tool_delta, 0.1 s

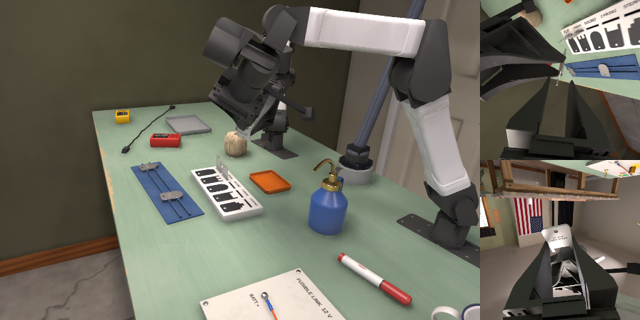R 21 235 713, -46 20 -87, 88 22 -42, 34. L 20 208 678, -31 65 69, -41 57 -71, 28. Camera 423, 1 40 92, 100 -3 0

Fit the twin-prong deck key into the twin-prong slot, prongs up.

R500500500500500500490 L506487513495495508500
